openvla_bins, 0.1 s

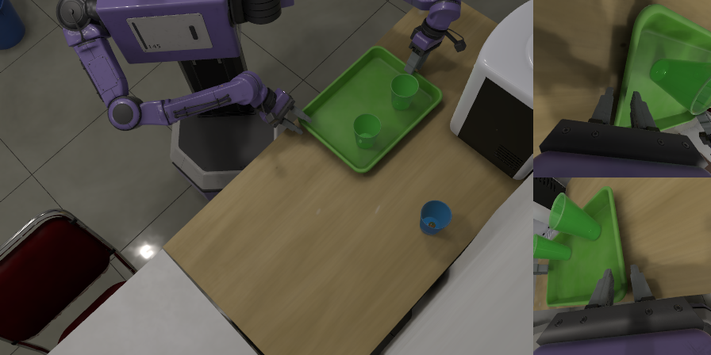R 104 -155 1560, 77 43 47, -59 76 27, 31. L 436 -329 1591, -20 61 77, -71 45 -54, 32. Camera 1432, -11 -37 -92

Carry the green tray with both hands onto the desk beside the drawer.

130 129 129 128 128 128 85 127 130 131 128 128 128 88
